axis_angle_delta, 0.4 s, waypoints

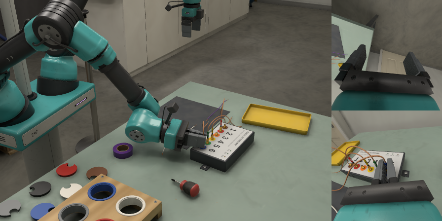R 808 -144 62, 97 20 -12, 20 -98 0, 7. L 534 441 201, 0 0 -100, 0 100 0, 94. Camera 1146 -1067 684, -39 79 -47, 90 43 -2

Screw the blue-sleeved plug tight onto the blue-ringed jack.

right position: -0.1 0.3 0.0; rotation: 0.01 0.00 -1.00 27.1; gripper: 0.0
left position: 0.0 0.0 0.0
